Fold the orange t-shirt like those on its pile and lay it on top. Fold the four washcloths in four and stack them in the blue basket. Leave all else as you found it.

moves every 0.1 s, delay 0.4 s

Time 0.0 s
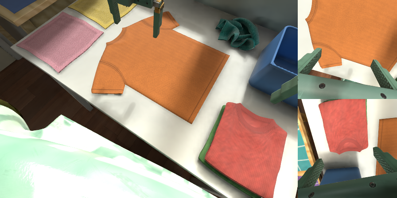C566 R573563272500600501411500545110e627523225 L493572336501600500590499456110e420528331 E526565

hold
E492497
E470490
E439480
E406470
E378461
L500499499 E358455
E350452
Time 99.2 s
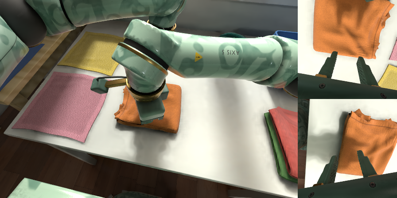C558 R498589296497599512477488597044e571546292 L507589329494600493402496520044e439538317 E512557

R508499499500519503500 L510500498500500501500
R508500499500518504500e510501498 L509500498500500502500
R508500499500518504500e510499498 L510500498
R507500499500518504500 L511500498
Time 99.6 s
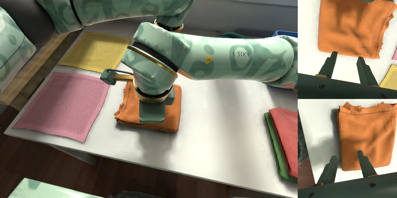C558 R502589296497599514504486599044e574545291 L510589329493599493402495520044e443538317 E512557

R507500499500518504500 L511501498500500501500
R507500499499518504500e509504496 L510501498
R507500500500519504500e509500497 L510501498501500501500
R506500499500518504500e509501497 L510502498501500501500
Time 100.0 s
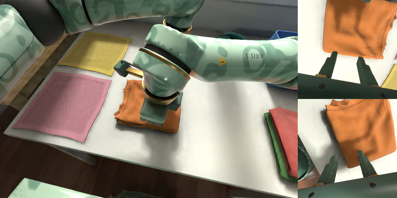C558 R505589296496599515532487594044e578545290 L515589329490599492402492520044e449537317 E512557

R507500499500517504500e509501497 L509502498500500502500
R507500499500517504500e509499497 L509502498
R507501499500518504500 L508501498500500501500
R506501499500517504500 L507502498500500501500
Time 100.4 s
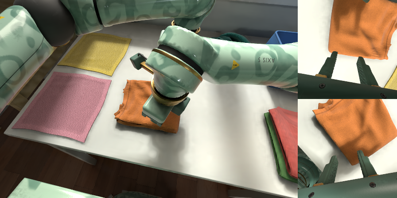C558 R508589296494598516557490582044e582547289 L519590328489599492402491520044e454537316 E512557

R506501499500517504500e508503496 L507502498
R507501499499516503500e508498496 L507502498500500501500
R507501499499516503500e508500496 L506502498
R506502499500516503500e507505496 L505502498501500501500
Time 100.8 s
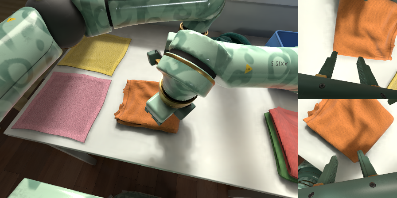C558 R511589296492598518577494564044e586548287 L523591327487599492403489520044e459537315 E512557

R506502499500516504500e507503497 L504503498
R506501499500515503500e508498497 L503503499500500501500
R507502499500514503500e508500496 L503504498
R506501500500514503500 L503504498
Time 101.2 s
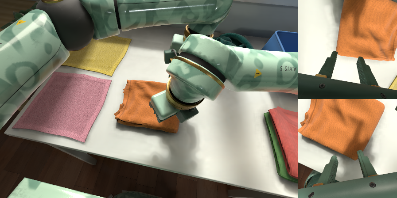C558 R514591296492598519590499544044e590549286 L526592327485599492403487520044e463538314 E512557

R506502499500513503500e507502497 L503506498
R506502499500513503500e508498497 L502506499
R506502499500512503500e507499496 L502506498501500501500
R506503499500511503500 L502505498
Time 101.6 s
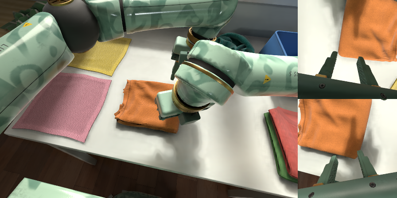C558 R517591296491597521597504522044e593549284 L528594327484598492403486520044e466539313 E512557

R506505499499511503500 L502505499
R506509500499510503500e507506495 L501505499
R506513500499509503500e508503494 L501505499
R506515499500509502500 L501505498
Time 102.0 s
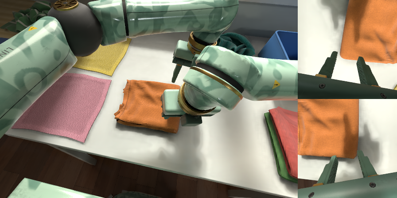C558 R519592295491597523600509503044e596550282 L529596326484598493403485520044e467540312 E512557

R505513499500508502500 L501504498
R503508500
R501503500500501501500
hold
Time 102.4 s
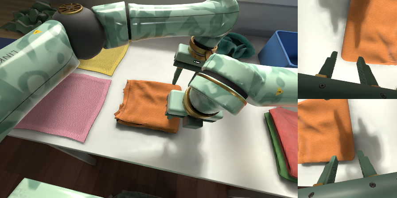C558 R522596295490597523598513488044e599552280 L529599326483598493403485520044e468542312 E512557

R499499499
L500500500
R500502500 L499503500
R500506500e500498500 L499506499
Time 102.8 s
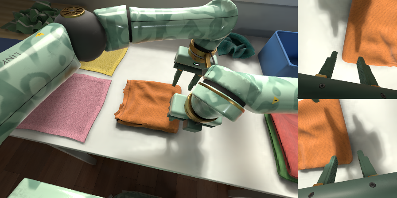C558 R524600295489597524597516481044e601555278 L530600325483598493403485520044e468543312 E512557

R500509499e500497501 L500509499
R499510499e500499500 L500510499
R499511499 L499511500
R500511499 L499511500
